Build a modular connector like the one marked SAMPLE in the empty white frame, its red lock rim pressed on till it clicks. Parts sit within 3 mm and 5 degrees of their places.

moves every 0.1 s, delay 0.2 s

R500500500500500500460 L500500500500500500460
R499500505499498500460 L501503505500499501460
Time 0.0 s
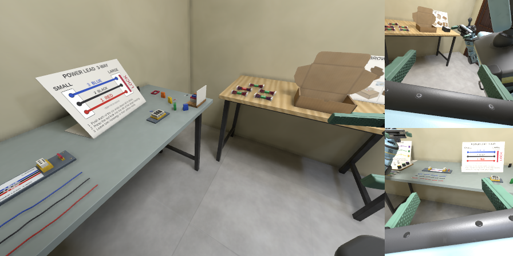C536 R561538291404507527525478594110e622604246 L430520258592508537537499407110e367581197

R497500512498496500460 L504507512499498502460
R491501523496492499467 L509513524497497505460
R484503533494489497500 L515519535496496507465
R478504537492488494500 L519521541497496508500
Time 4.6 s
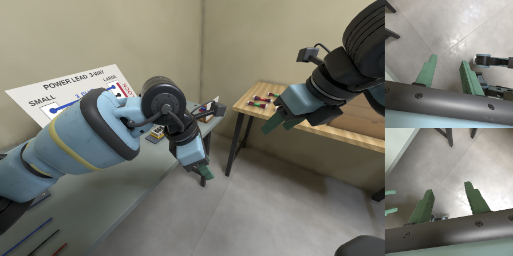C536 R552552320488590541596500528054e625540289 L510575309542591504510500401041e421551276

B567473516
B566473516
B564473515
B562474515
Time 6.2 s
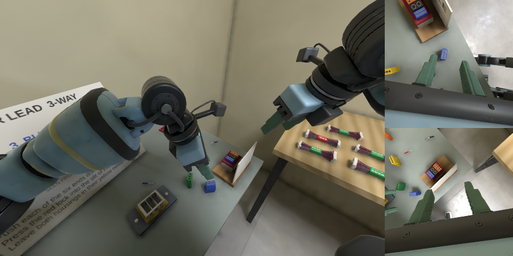C536 R552552320488591540596500528054e625540288 L510575308542591504510500401041e422551275

hold
hold
hold
hold
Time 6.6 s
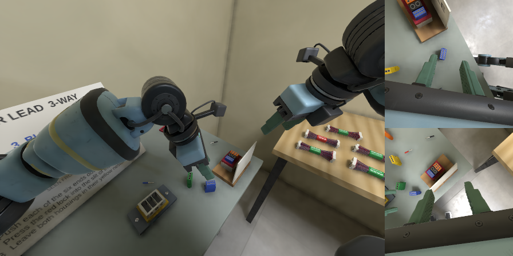C536 R552552320488591541596500528054e625540289 L510575309542591504510500401041e422551276

L501508502
L502517504500499500500
L503526505
L504530505500499500500
L505528504
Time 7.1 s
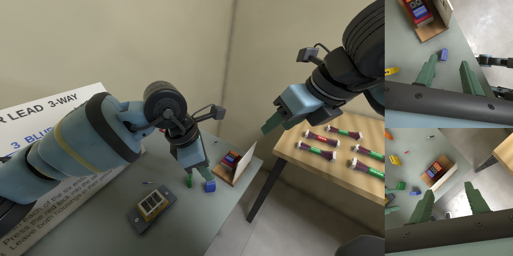C536 R552552320488591541596500528054e625540289 L511579309542591504511500401041e422553276

L505524502
L504520501
L504518500
L504514500
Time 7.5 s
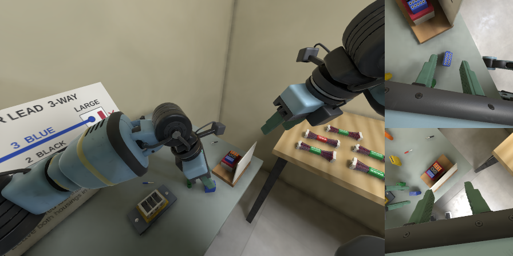C536 R552552320488591541596500528054e625540289 L513590311542591505511500401041e423560275

L503511501500500500469
L501507501
L500504500
hold
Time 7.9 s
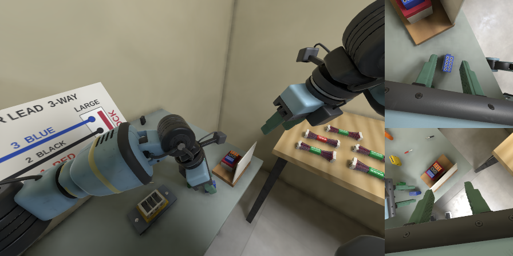C536 R552552320488591541596500528054e625540289 L514597311542591505511500401035e424563275

hold
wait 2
L500491500
R499500501 L500480499500499500500
R494502504500503500500 L496468497500497500500
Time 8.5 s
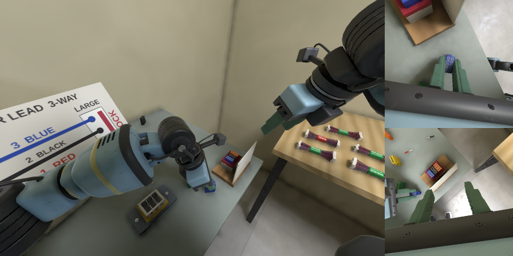C536 R552552320488591541596500528054e625540289 L514597311542591505511500401013e424563275

R486505509500506500500e488495513 L489463493500494500500
R474509516500510500500e478488519 L478467488500487500500e491489500
R465512523501514500500e469482524 L468475483500481500500e466488490
R459514527501517499500e461481527 L460482481500478500500
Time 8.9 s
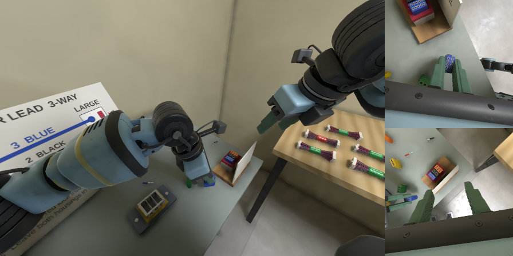C536 R549553322489591541597500524054e622540291 L512586310542591507516500401013e422557275

R457514527501518499500e456480526 L457484483500476500500
R457515528502519500500e452484524 L456488485499475500500
R458515528502519500500e450484520 L455490488499475500500
R457515528501518500500e446489518 L454493489499474500500
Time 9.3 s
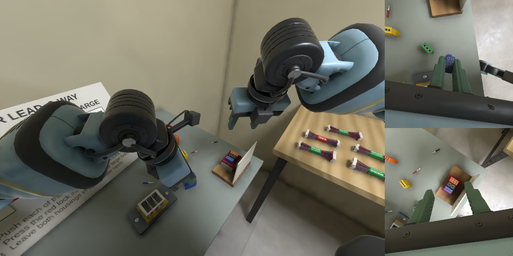C536 R533559333500591542600500501054e606532302 L497577303537591520546501411013e407553270

R457514528501518500500e443496516 L453496490499474501500
R457515527501518500500 L453499491500474501500
R457515527502518500500 L455502492500476500500
R457515527502518500500 L460505492500479500500
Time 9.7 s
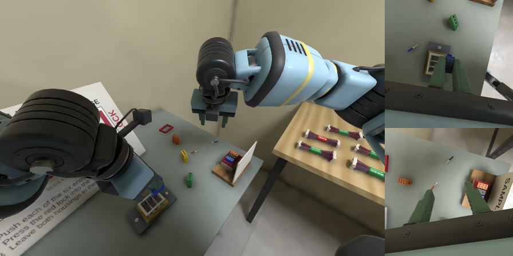C536 R514565345512590542597499474054e583527311 L477573298527591532576500435013e392550261

R457515526501518500500 L468506493499483500500
R461515524501516501500 L479504495499488500500
R465515522501514501500 L487503497500493501500
R471519518501512500500 L493502499500496501500
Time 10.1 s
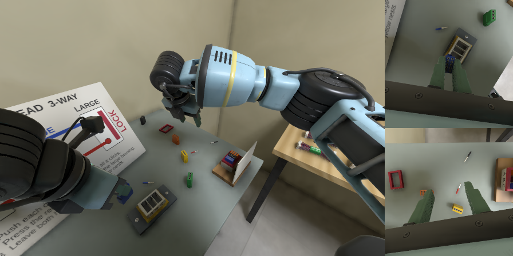C536 R496571357523589538586499449054e557530313 L460575295516591539592500462013e382550251

R477524514501509500500 L497501500
R485525509500506501500 L499500500
R494520504
R499512501
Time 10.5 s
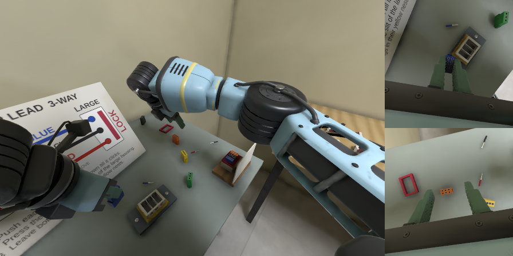C536 R483579365530589534575500434054e535535309 L456576294513591540595500469013e380551249

R500506500
hold
hold
R500501500
